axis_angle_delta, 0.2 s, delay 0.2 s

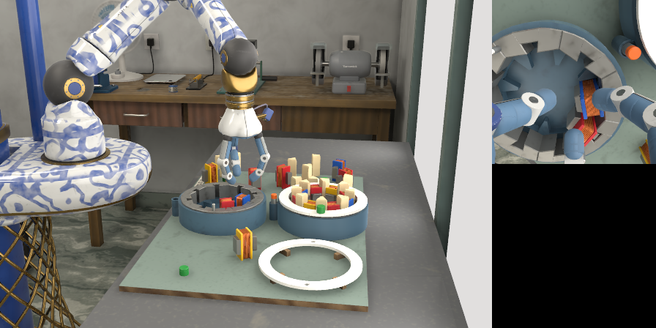R 448 -159 113, 0 1 -100, 28 -96 -1, 36, tips 0 -25 147, 22 13 147, -23 14 147. Base. Camera 421 -1359 528, 3 95 -31, 100 -4 -1

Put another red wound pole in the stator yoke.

position: 5.8 10.0 0.0; rotation: -0.02 0.01 1.00 12.1; gripper: 3.6; thumb: 0.0 0.0 0.0; index: 0.0 0.0 0.0; middle: 0.0 0.0 0.0
base: 0.0 0.0 0.0
